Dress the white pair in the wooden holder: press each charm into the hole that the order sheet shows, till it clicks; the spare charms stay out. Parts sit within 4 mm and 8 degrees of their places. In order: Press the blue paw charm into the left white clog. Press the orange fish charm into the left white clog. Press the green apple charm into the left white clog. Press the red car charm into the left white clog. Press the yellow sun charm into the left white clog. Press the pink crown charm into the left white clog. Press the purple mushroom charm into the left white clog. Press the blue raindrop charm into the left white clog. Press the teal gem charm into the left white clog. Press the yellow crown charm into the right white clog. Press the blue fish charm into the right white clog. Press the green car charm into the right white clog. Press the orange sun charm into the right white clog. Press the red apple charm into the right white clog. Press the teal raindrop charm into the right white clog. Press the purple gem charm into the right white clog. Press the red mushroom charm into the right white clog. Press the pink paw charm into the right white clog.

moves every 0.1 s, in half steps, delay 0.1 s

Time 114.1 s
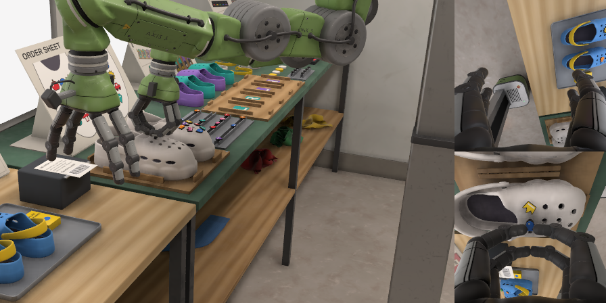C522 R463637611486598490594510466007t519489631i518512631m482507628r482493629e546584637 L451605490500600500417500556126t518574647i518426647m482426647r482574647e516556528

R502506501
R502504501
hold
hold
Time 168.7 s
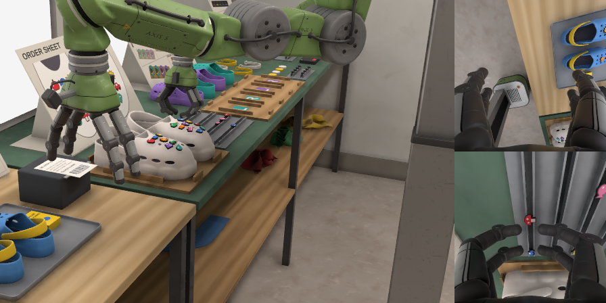C522 R473653699495599487594500466021t519481630i518518631m482518630r482481631e545582674 L451605490500600501417500556126t518574647i518426647m482426647r482574647e516556528

R501528498500498500500
R503528499
R503516499t500504500i500497500m500497500r500503500
R504508499502500501500t500506500i500495500m500495500r500505500
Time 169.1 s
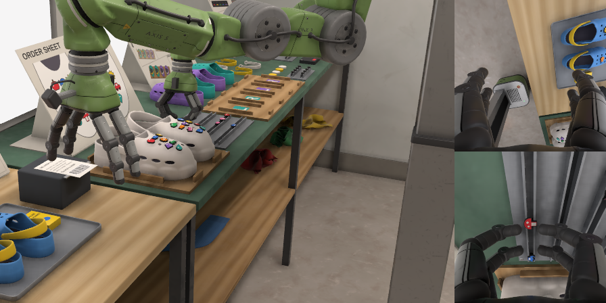C522 R473658699495599487594500466021t519481630i518518631m482518630r482481631e545582674 L451605490500600501417500556126t518574647i518426647m482426647r482574647e516556528

R502502501i500495500r500505500
R502500501t500503500i500496500m500496500r500505500
Rt500501498i500495497m500497498r500503498
Rt500502497i500494496m500497497r500503497
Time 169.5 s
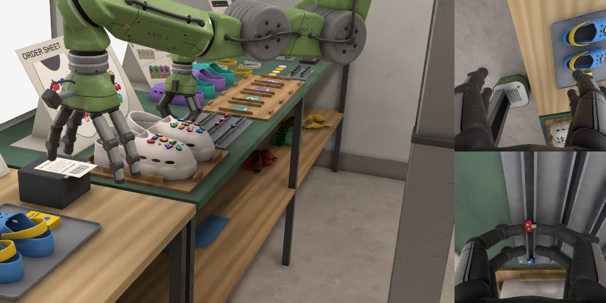C522 R473659699495599488594500466015t519485631i518516631m482514630r482486631e545582674 L451605490500600501417500556126t518574647i518426647m482426647r482574647e516556528

R504500501t500504498i500492497m500496498r500504498
R504490501t500505498i500493497m500496499
R503476499t500506498i500492497r500503499
R503452492t500506497i500491496m500497499r500503499
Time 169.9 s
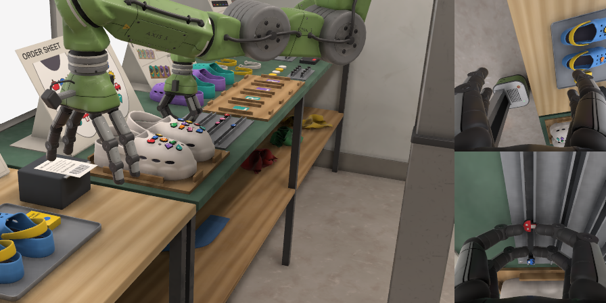C522 R473658699495599487594500466014t519485631i518515631m482509628r482491628e545582673 L451605490500600500417500556126t518574647i518426647m482426647r482574647e516556528

R506436479499502502500t500507496i500489495m500496498r500504498
R507428456498504506500t500508496i500488494m500496498r500504498
R512430432497506508500t499509495i500487493m500496498r500504498
R513436416497506509500i500486493m500496498r500504498
